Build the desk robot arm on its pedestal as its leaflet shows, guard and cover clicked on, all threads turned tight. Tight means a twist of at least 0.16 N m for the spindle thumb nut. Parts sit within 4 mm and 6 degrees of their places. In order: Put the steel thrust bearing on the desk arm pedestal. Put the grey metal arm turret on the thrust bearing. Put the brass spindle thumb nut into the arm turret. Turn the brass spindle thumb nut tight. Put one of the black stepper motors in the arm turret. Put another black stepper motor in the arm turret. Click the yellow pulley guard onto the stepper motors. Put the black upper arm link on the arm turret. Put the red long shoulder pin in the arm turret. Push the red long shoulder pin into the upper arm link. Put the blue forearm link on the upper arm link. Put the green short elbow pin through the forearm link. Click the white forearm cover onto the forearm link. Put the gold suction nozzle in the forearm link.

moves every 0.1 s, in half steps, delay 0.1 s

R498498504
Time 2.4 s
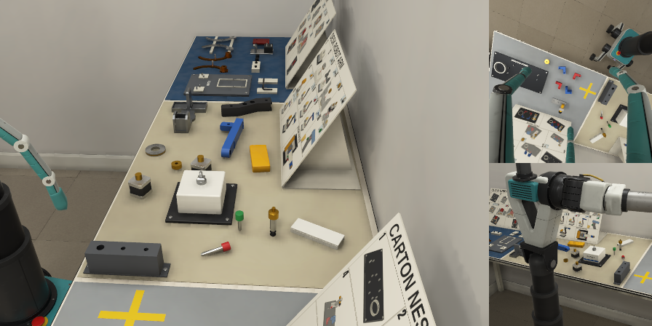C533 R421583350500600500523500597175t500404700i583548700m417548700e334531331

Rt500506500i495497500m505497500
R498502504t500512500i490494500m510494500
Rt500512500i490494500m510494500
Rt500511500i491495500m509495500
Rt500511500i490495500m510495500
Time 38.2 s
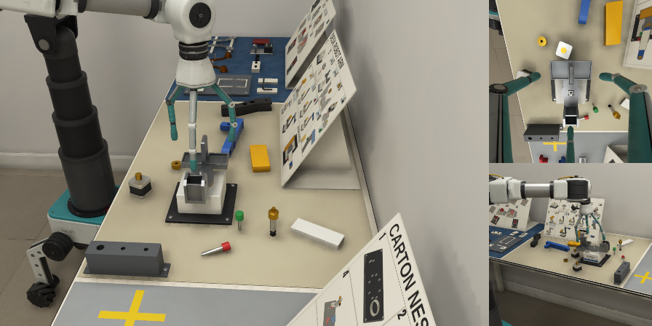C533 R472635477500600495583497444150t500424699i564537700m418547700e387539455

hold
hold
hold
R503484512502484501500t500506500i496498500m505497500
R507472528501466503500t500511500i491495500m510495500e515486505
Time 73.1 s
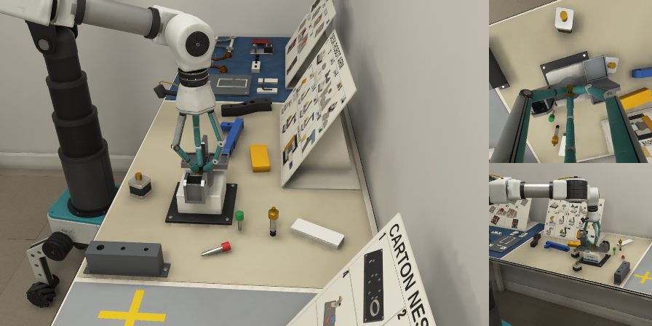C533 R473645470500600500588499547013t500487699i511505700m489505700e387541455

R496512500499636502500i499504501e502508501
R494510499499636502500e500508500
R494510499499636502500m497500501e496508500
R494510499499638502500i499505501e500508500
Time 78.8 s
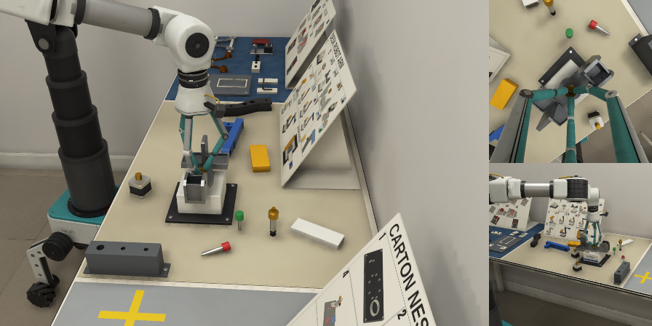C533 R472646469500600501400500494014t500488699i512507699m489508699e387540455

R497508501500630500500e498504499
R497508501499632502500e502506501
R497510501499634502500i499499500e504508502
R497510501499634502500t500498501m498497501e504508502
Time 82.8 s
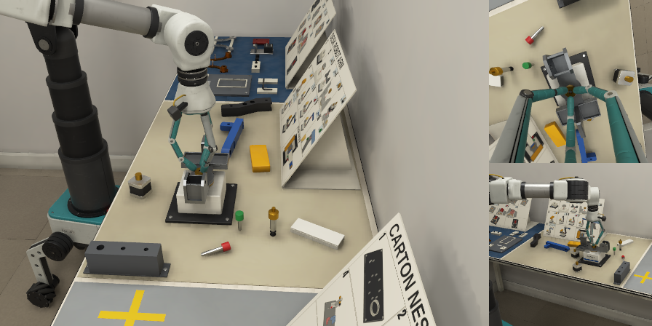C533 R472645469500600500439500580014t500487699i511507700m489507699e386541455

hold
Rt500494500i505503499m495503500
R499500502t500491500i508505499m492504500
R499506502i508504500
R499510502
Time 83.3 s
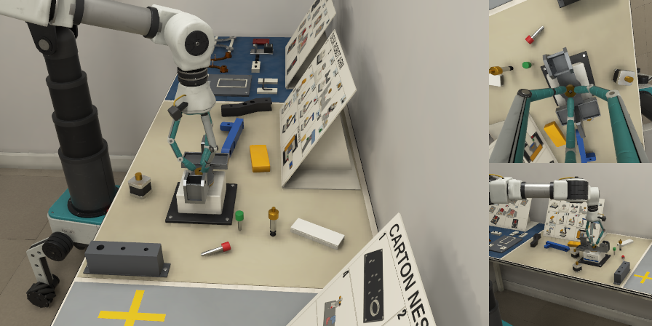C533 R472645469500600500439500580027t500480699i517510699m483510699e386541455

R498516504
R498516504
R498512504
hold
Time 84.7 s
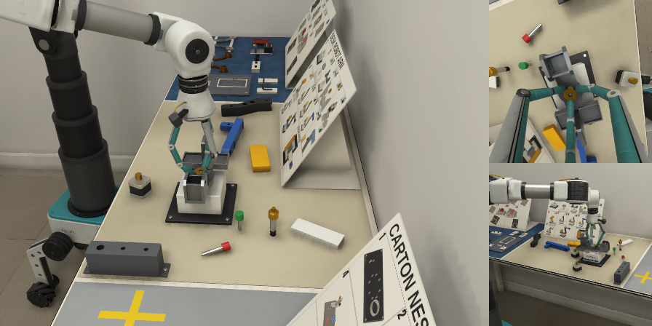C533 R472648469500600500440500580022t500483699i514508699m484509699e387542455

Rt500514495i481489492m520488493
Ri482490493m519489493
hold
Ri482491493
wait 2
R499496502500542500500e502496501
R499496502500578500500
R499496502500576500500
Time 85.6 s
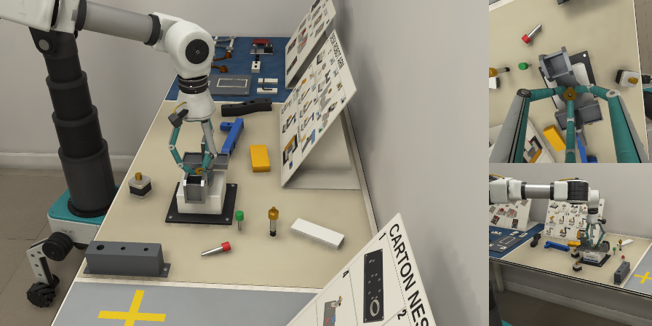C533 R472649469500600501449500586021t500484699i514508699m485510699e387542455

Rt500512496i481493493m517487493
R499496502498516499500t500514495i476495491m517483492
Rt500516494i472495490m518481491
Rt500518493i469494488m520478489
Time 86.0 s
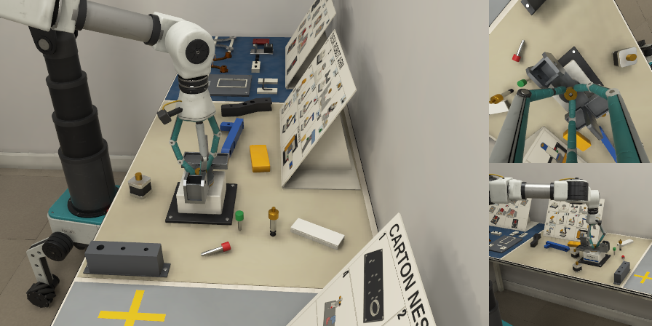C533 R472649469500600501473500596021t500484699i516505699m487512699e387542455

Ri469495488
R498496504500510500500i468495488m520477489
R498496504500528500500t500517494i469496488
R498496504500534500500i468496488m519476489
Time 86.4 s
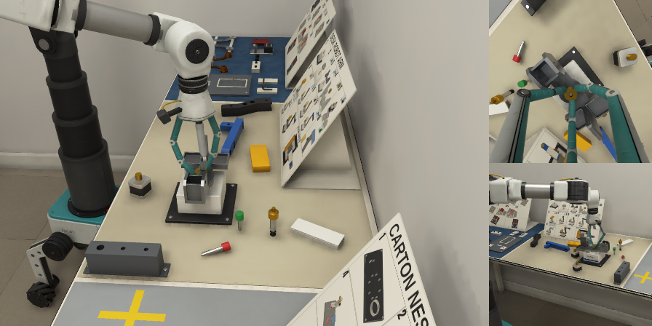C533 R472649469500600500476500597021t500485698i516505699m487512699e387542455

hold
R498496504500512500500i467498488m518475489
hold
Ri467499488m518474489
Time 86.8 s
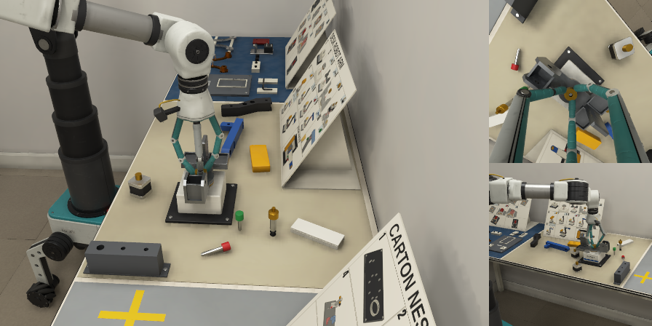C533 R472649469500600500488500599021t500484698i516505699m487512699e387542455

hold
R497496501500504500500i473491489
R497496501500520500500i475488489m517475489
R497496501500534500500
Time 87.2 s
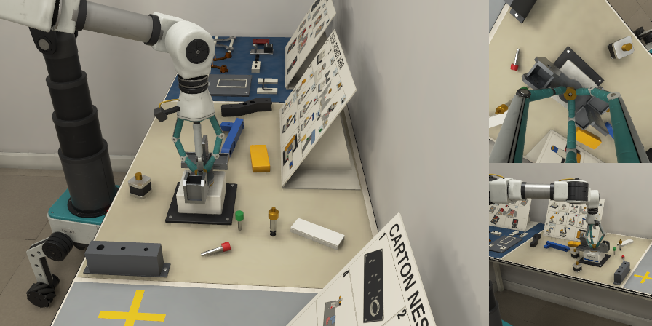C533 R472649469500600500488500599021t500484698i511512699m487511699e387542455

R497496501498532499500
Re502496501
Ri475488489m516474489
hold
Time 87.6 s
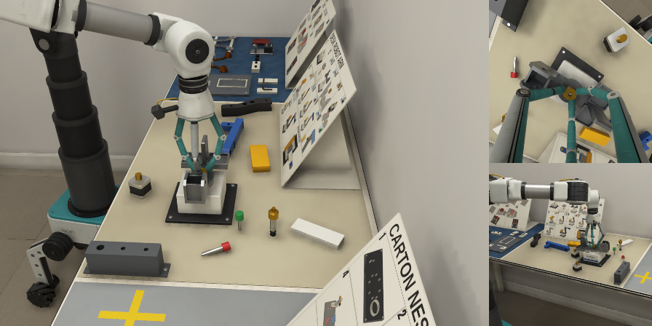C533 R472649469500600500503500600020t500483698i511511699m487511699e387542455

hold
R498496499i475487489m516473489
Rt500510497i487493496m510489496
Rt500501500i499500500m500500501
Rt500499500i500501500m499500500
Rt500498500i501501500m498500500
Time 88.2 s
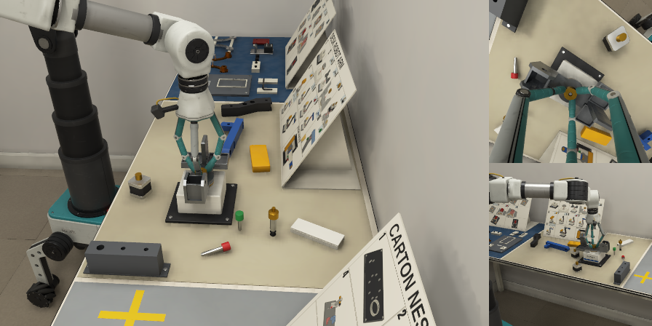C533 R472648469500600500504500600024t500482699i514512700m487513699e387542455

Rt500498500m498499499
Rt500498500i501500499m498499499
Rt500499500
hold
R498488504m500499500
R498470504m500498500
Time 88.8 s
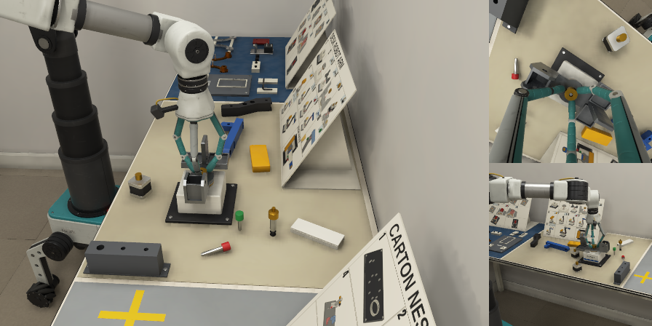C533 R472649469500600500505500600028t500480699i515513699m484513698e387542455

R501448512499508502500
R506426529497522501500m500499500
R508414553495542502500t500499500i503500500m499500500
R502410576490562502500i504499501m498500501e517468506
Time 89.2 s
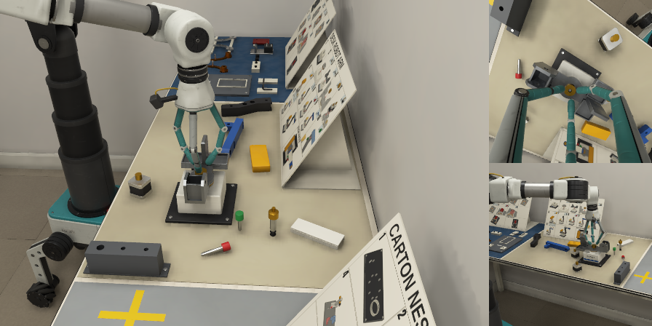C533 R473640471500600499512501599027t500480699i515512699m484511698e387539455

R489424594488576503500t500498501e527470508
R478446607486584502500m498500501
R474486611486584502500
R475524608485580499500
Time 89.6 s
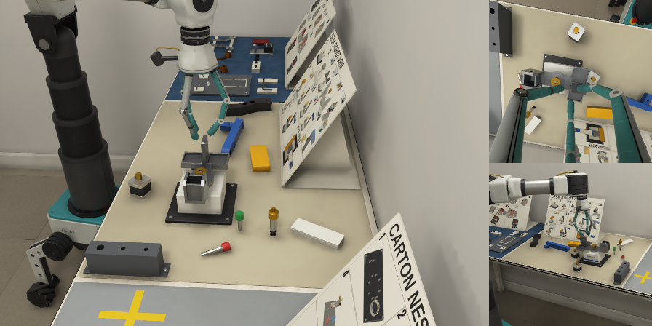C533 R471629486497600492552508585032t500478700i519512700m481511700e392535457

R483560592487570498500
R492584567490556498500
R502588538495540497500i501500500
R508582515496526498500e527534517
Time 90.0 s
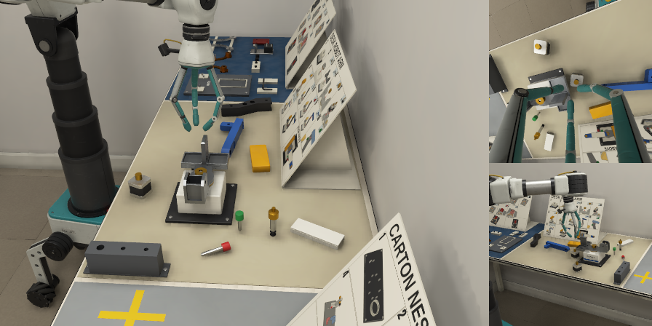C533 R469639500494599486581513558032t500478700i519512700m481511700e401540462

R508564502496516498500
R504548497
R500530500
R498514499501500498500
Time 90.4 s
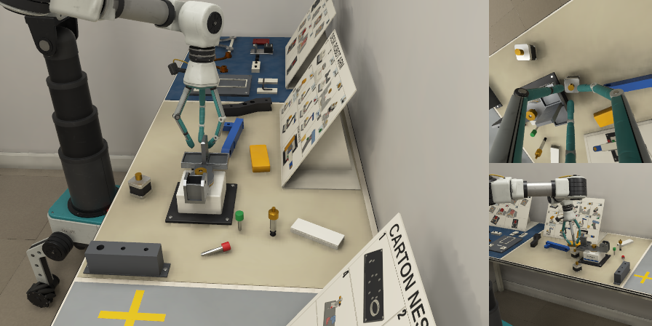C533 R470650500493599485586514550032t500478700i520512700m481511700e404544464

hold
hold
hold
hold
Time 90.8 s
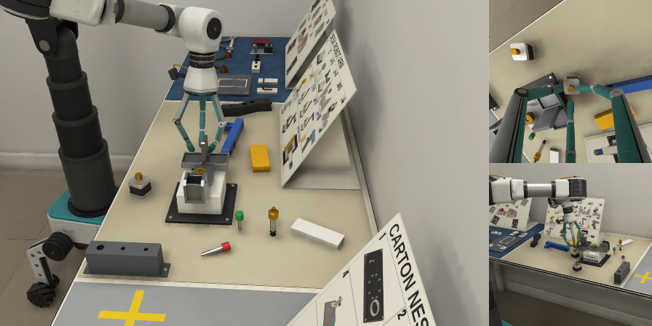C533 R470651500493599486586513550032t500478700i520512700m481511700e404545464

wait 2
R498510504500502500500t500503499i497498499m503498499
R497522501500504500500t500510497i488493496m512493496
R497534501t500503499i496498499m504497499
R496534498t500509498i489493497m511493497
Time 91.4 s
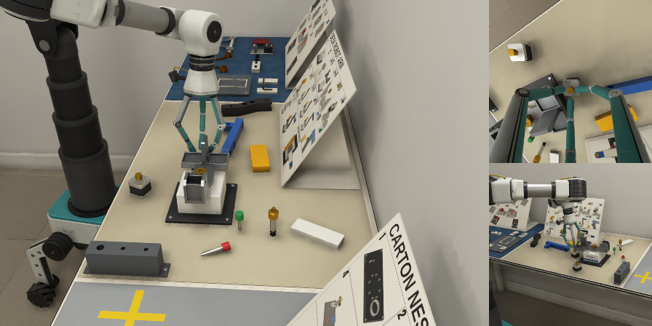C533 R470654500493599486587513548015t500485698i512507697m489507697e404546464

R496528498t500495502i506503502m493504502
R496518498i506503502
Rt500493502i508505503m491505503
R499502502i503502501m497502501
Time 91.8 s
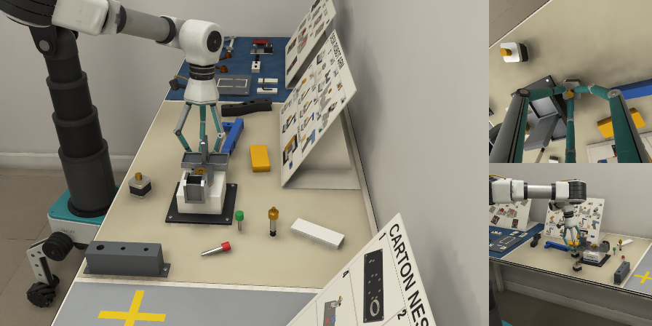C533 R469658500493599486587513548027t500480699i517509699m483510699e404548464

hold
Rm501500500
Ri502502501
Rt500501500
Rt500508500i492496501m508495500
Ri493497502
Rt500509500m509495500
Rt500507500m505497500
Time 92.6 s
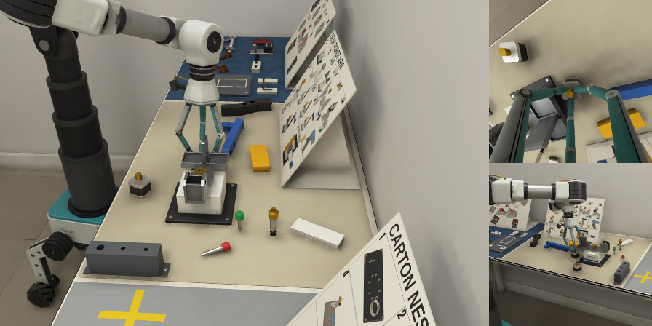C533 R470658500493599486587513548014t500486700i511506700m488507700e404548464

Rt500510499m508495499
Rt500511498m511493497
Rt500514497m512491496
Rt500516495m514489494
Rt500516494m513488494
Rt500514495
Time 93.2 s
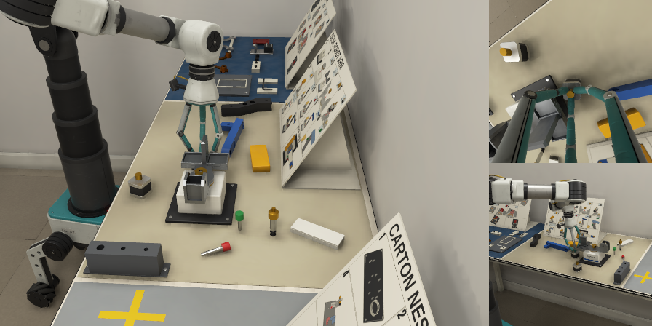C533 R469658499493599486587513548012t500490701i511508701m490507701e404548464

hold
hold
R500490504
R499478506
R500468509
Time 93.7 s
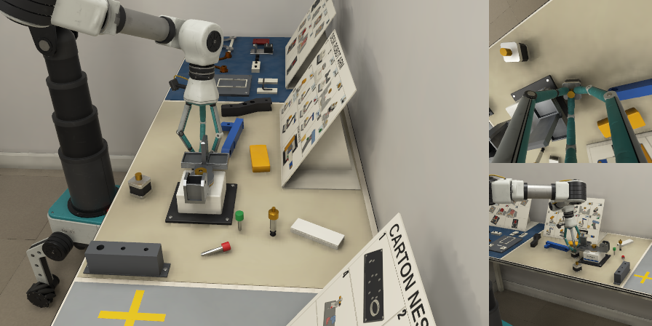C533 R470657500493599486587513548011t500492700i514510702m490506701e404548464

R500462509t500500498m504496497
R501464507t500495500m501502499
R502474505i496498500m500503500
R501484503
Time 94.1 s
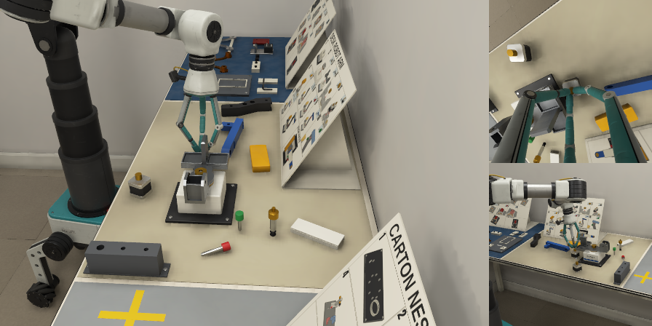C533 R470652501493599486587513548005t500492699i510506701m493502699e404546464

hold
hold
hold
R491496514501474503500t500497501i501500498m497502501e500492500
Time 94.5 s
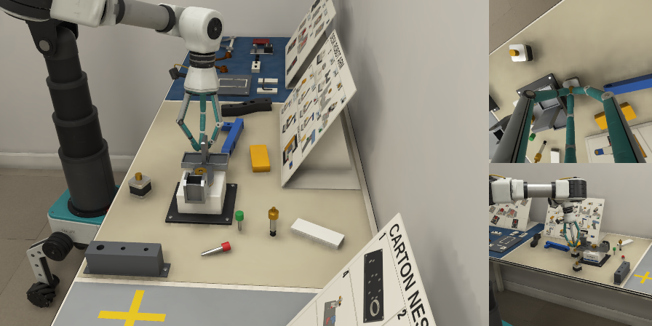C533 R470651501493599486587513548006t500491699i509506702m493504699e404546464

R484496525502446505500t500492501i505503498m492505501
R474494536503426508500t500489500i509505498m490506500
R472492540504418511500
R472492535504418511500
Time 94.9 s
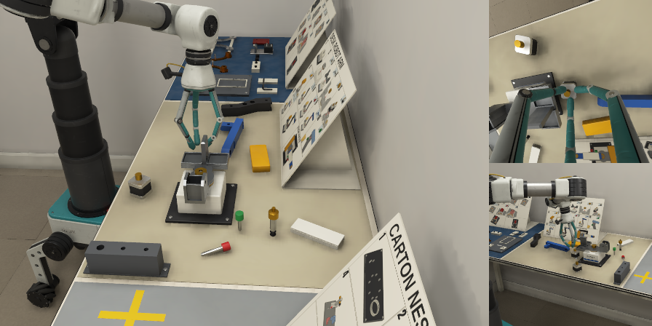C533 R467651505495599485564515576026t500481699i517510699m484510700e404544464

R476492531504416511500e504490502
R482492525504418511500e504488502
R490492517504416511500e504486502
R496492509504418511500e502488501
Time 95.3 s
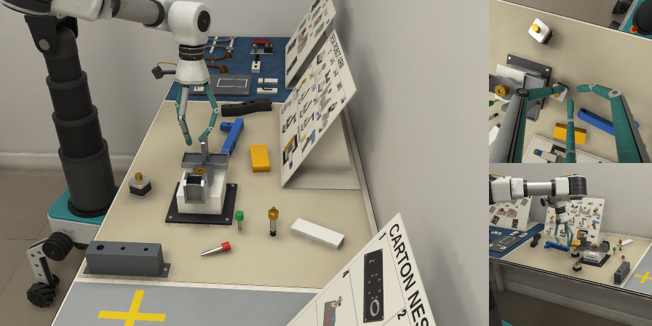C533 R464650509495599485525516595028t500480699i518510699m483510699e404543464

R503492499504416511500e497484496
R507492490504416511500
R513492482503416512500
R519492474503418512500
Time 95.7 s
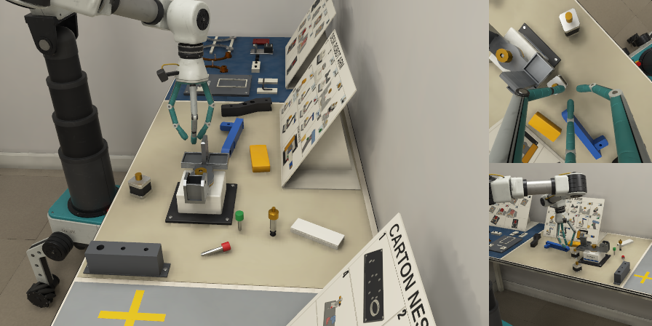C533 R465649508496599485470513595028t500480699i518510699m483510699e404540464

R524494469501418512500
R526496468502418510500
R524502472502422510500
R517510479501444507500e502496501
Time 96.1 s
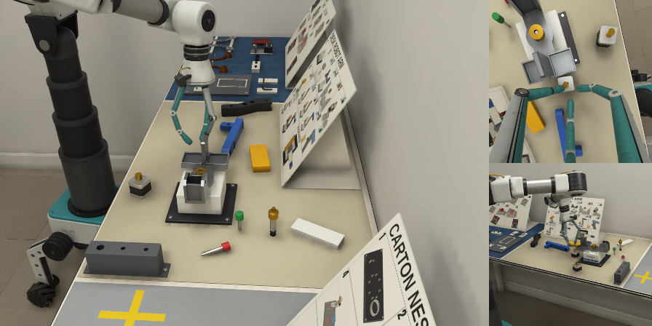C533 R469648503497599485434509574028t500480699i518510699m483510699e404539464

R508516488
R502514496
hold
hold
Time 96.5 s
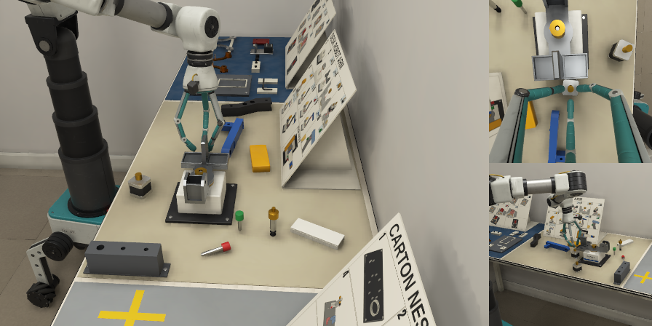C533 R471651501497599485421507561028t500480699i518510699m483510699e405538464

hold
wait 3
R497510501500498500500
R496522500
R495532497
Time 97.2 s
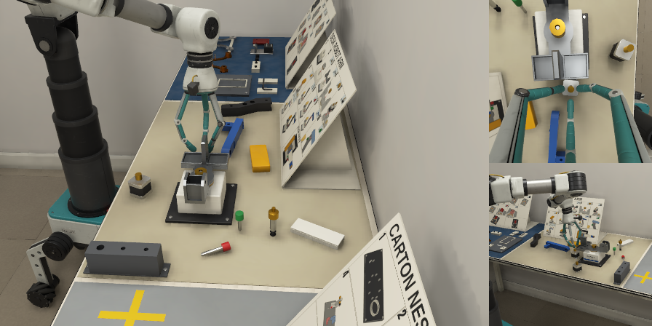C533 R471653501497599485420507560028t500480699i518510699m483510699e406539464

R496534498
R496526498
R498516499
R498508499
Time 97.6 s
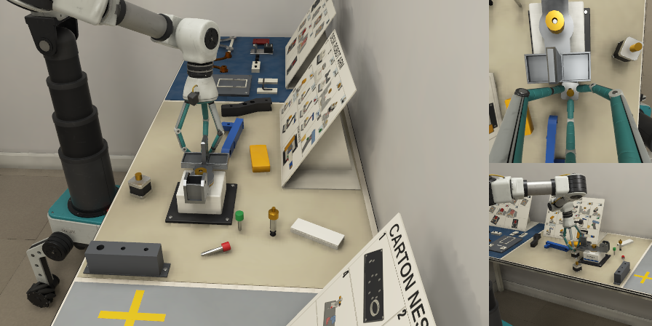C533 R470658500497599485420507560028t500480699i518510699m483510699e406542465

hold
hold
Rt500508501i492495501
Rm506496502
Rt500509500i491495500
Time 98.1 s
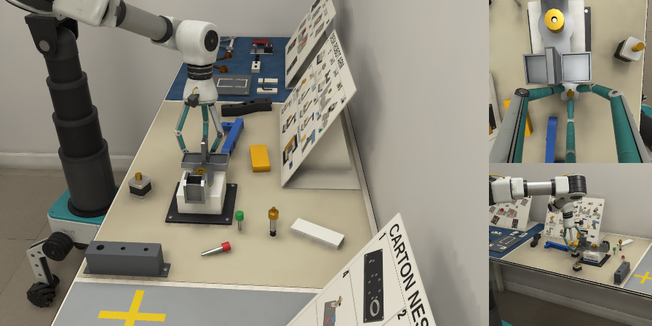C533 R470658500497599485420507560022t500484700i514508700m483510699e406542465

Rt500506499
Rt500510498i492496498
Rt500512497i489494496
Rt500513497i486491495
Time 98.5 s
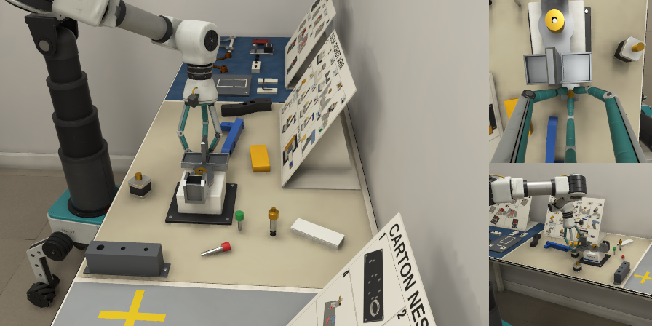C533 R470658500497599485420507560013t500489700i510507701m488507701e406542465

Rt500514496i486490494
Rt500515495i487489494
Rt500515494i487488494
hold
hold
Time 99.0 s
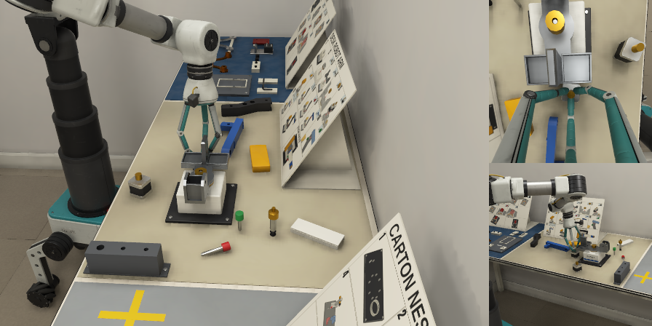C533 R470658500497599485420507560012t500491700i510507701m488508701e406542465

R497488505
R497478507
R498466510
R498462508t500495501i500503500
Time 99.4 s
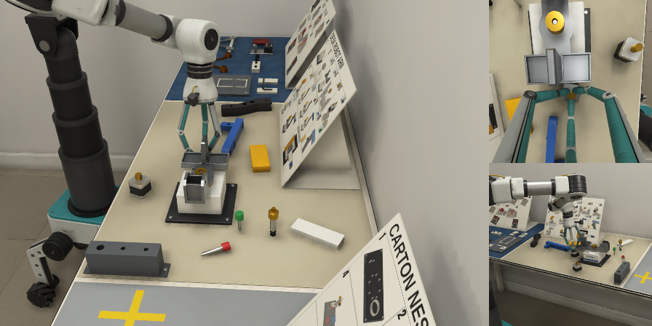C533 R470656500497599485420507560007t500497698i507502699m484510703e405541464

R500466509t500493502
R499476506
R500484504
hold
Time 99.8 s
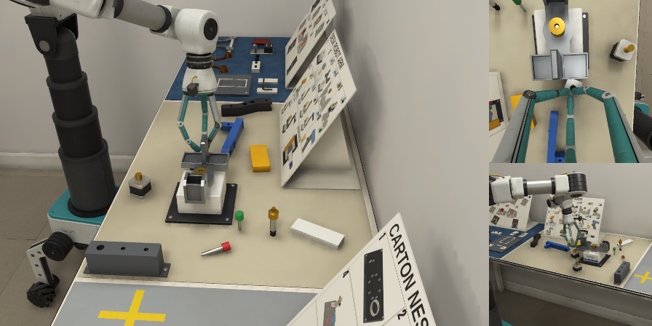C533 R470651501497599485420507560008t500491699i507504699m489506701e405539464

hold
hold
R502496514499526497500t500497500i503502500m501500498e510496507
R507496528499554493500t500491500i508504500m496502498
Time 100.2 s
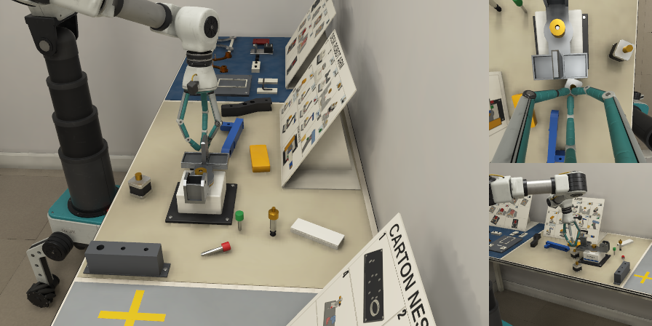C533 R470651501497599485421507560008t500491699i508504699m489506701e405539464

R509494542496576489500t500489500i510506500m493504499
R508494548496582489500i507504500
R509492546496584489500
R506492538496584489500
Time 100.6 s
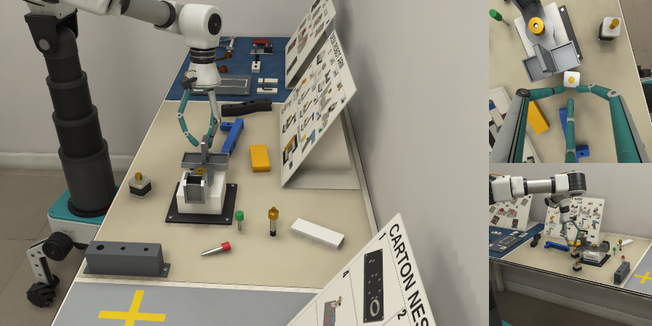C533 R472650506496599485447511584026t500480699i517510699m483510700e409540467

R504492529496586489500e515508511
R501492521494586488500e506506505
R498490510494584488500e500502500
R496492500494584488500e492504494
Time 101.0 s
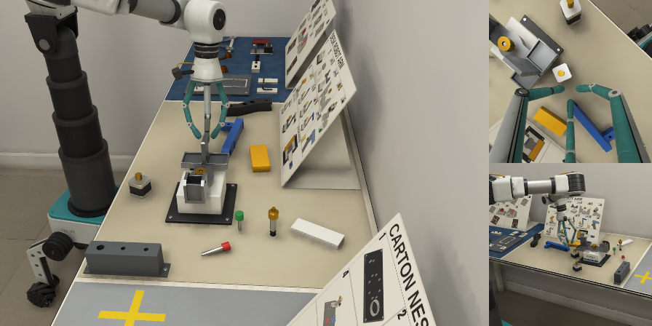C533 R473649512495599484501516599028t500480699i517510699m482510700e412542469

R493492486494584488500
R491494476494584488500
R487496467494584488500
R485496462494584488500
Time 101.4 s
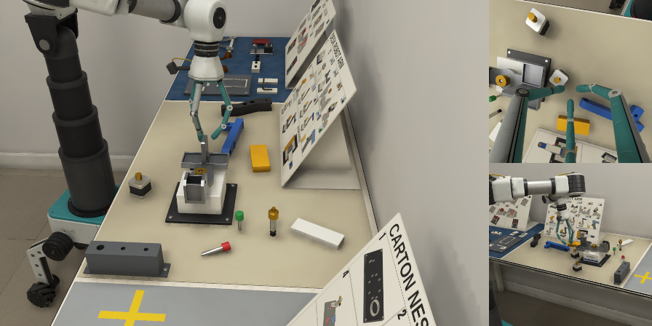C533 R472649509494599484548517586028t500480699i517510699m482510700e409543467

R484498459494586488500e468502478
R487500463494580488500
R490508473495558491500
R493516486
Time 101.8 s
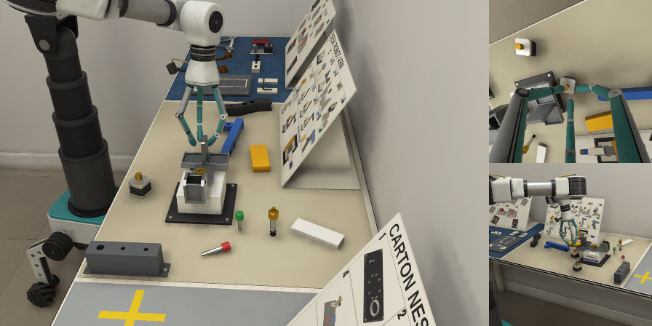C533 R470649503493599485581515557028t500480699i517510699m482510700e405543465

R495514496
hold
hold
hold
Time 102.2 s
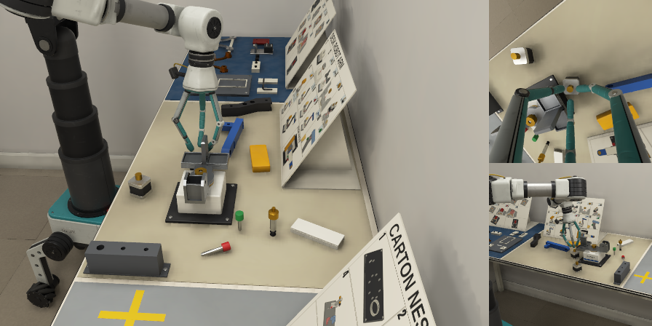C533 R469651501493598484588514545028t500480699i517510699m482510700e404545464

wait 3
R497510501500504500500
R496522498500508500500
R497534496
R497534496
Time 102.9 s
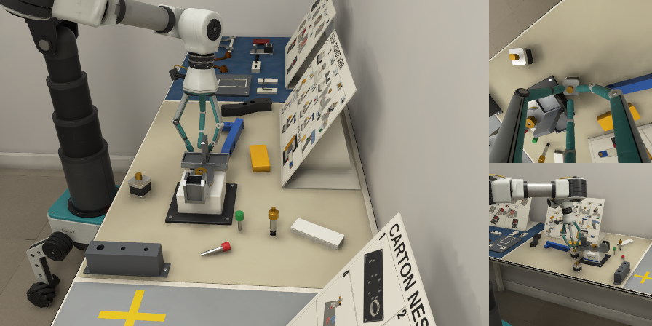C533 R469653501492599485589514544028t500480699i517510699m482510700e404546464

R496528498
R496516498
R497506501
hold
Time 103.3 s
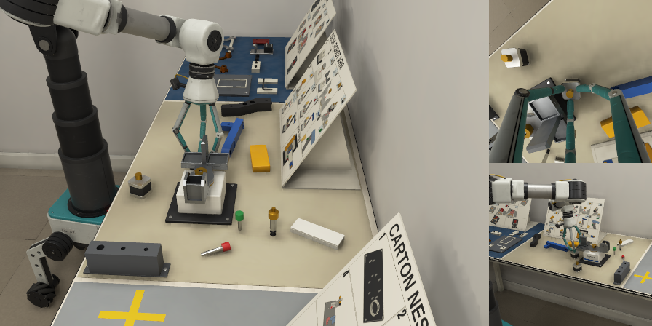C533 R469658500492598485589514542028t500480699i517510699m482510700e405548465

hold
Rt500508501i493496501m509495500
Ri494496502
Rt500509500m509495500
Rt500507499m506496499
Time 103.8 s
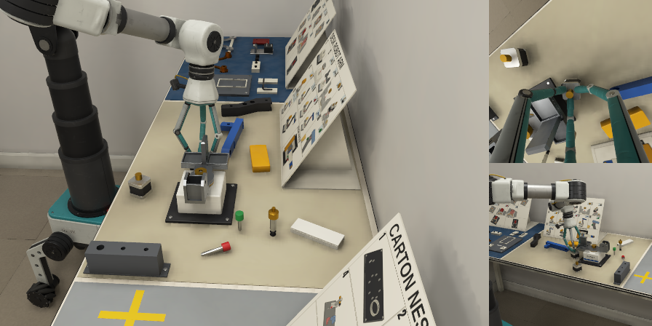C533 R469658500492599485589514543014t500486701i511506700m488507700e405548465

Rt500511498m510494498
Rt500513496m512493496
Rt500515495m514492495
Rt500516494m514490494
Rt500517494m514489494
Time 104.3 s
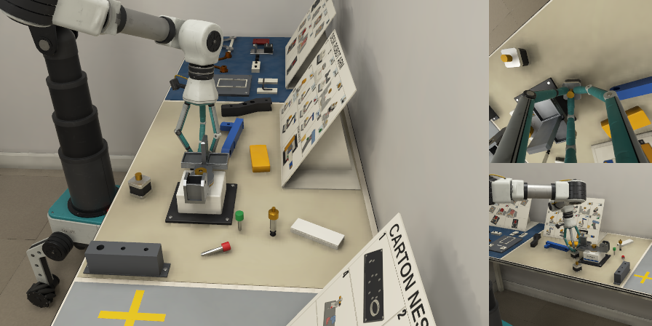C533 R468658500492599485590514542012t500490700i512507701m490508701e404548465

hold
hold
R500490504
R501480507
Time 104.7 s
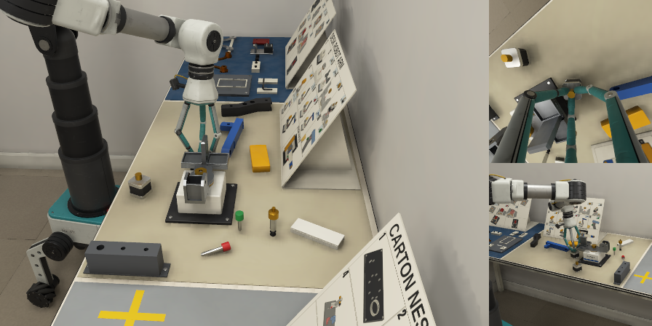C533 R468658500492599485590514542012t500491700i512508701m490508701e404548465

R503468508
R500462509t500496501m502495498
R501466507m500499499
R501474507t500493502i497499500m499500500
